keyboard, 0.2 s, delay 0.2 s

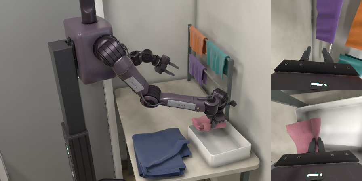R 340 977 1384, -7 97 25, 28 26 -93, 8. L 189 854 1820, 82 57 7, 57 -82 6, 42. Base. Camera 1081, -3 47 88, 100 7 0

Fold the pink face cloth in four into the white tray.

R> d4 f12 s12 i2 x3
